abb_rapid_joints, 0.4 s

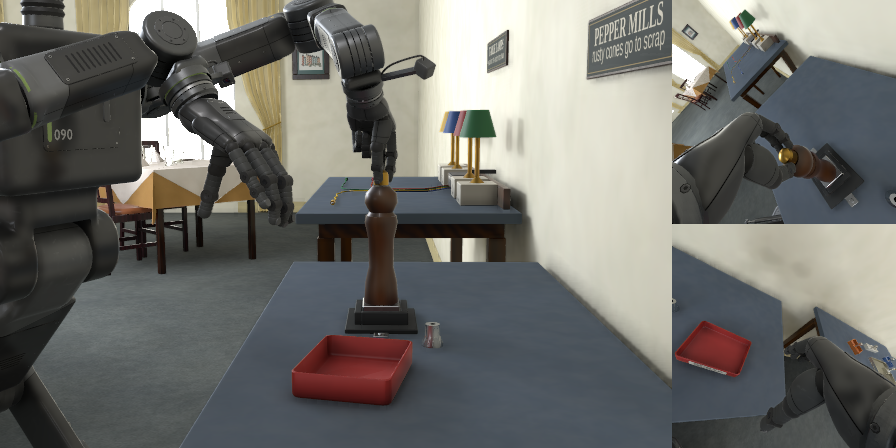R joints 76 39 -66 120 -131 97 -110, 465 -123 243, 0 0 -100, 100 0 0, 96, tips 15 -12 123, 21 106 124, 4 106 125, -13 107 122, -28 104 102. L joints 119 35 -122 96 95 -107 154, 464 285 258, 0 0 -100, 22 -98 0, 19, tips 13 -29 124, 24 -62 126, 6 -63 126, -10 -42 56, -22 -42 51. Torso joints 295. Base. Camera 975 -862 355, -46 88 -14, 89 46 -1
T_ROB_R: MoveAbsJ [76.4,39.0,-66.5,120.3,-130.6,97.1,-110.0], vmax, fine, tool0;
T_ROB_R: g_MoveTo 96.0;
T_ROB_R: Set_thumb [14.9,-12.0,123.1];
T_ROB_R: Set_index [21.1,105.7,124.2];
T_ROB_R: Set_middle [3.9,106.3,125.3];
T_ROB_R: Set_ring [-12.5,106.7,121.6];
T_ROB_R: Set_little [-28.2,104.4,102.2];
T_ROB_L: MoveAbsJ [119.4,35.1,-121.6,96.1,94.9,-107.1,154.2], vmax, fine, tool0;
T_ROB_L: g_MoveTo 18.6;
T_ROB_L: Set_thumb [13.4,-29.0,124.1];
T_ROB_L: Set_index [24.4,-62.4,125.5];
T_ROB_L: Set_middle [5.8,-62.8,125.7];
T_ROB_L: Set_ring [-10.0,-42.4,56.0];
T_ROB_L: Set_little [-21.9,-41.5,50.6];
Set_torso [294.8];
Set_base [0.0,0.0,0.0];

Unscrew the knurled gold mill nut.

T_ROB_L: MoveAbsJ [124.4,45.7,-123.0,113.9,75.1,-92.7,122.0], vmax, fine, tool0;
T_ROB_L: g_MoveTo 25.6;
T_ROB_L: Set_thumb [14.0,-25.0,124.2];
T_ROB_L: Set_index [24.4,-66.3,125.5];
T_ROB_L: Set_middle [5.7,-67.0,125.6];
T_ROB_L: Set_ring [-10.1,-42.0,56.0];
T_ROB_L: Set_little [-21.3,-41.1,50.9];
Set_base [0.0,0.1,0.0];
